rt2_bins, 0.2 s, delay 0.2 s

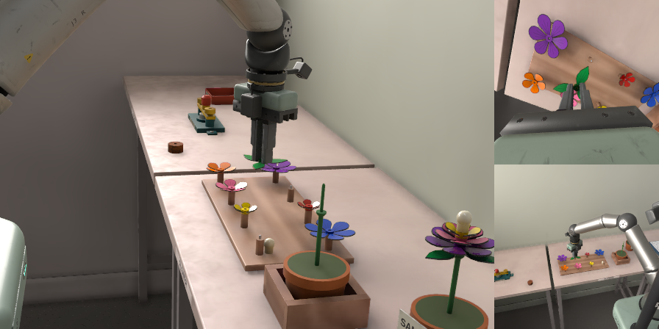R 531 346 947, 0 0 -100, 53 -85 0, 12. Camera 224 -749 1312, 23 92 -32, 97 -23 4

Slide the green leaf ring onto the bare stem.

0 126 94 146 129 129 139 232
